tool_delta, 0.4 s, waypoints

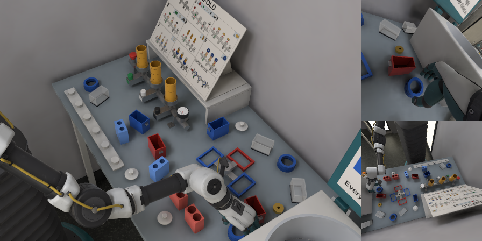R 177 1133 602, 0 100 0, 94 0 -34, 64, tips 15 8 124, 21 86 126, 4 87 125, -12 87 122, -28 90 109. Base. Camera 1186, 0 74 67, 100 0 0

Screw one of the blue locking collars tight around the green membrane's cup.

R500500503500500500508t500496500i500504500m500504500r500504500l500502500 B500500500
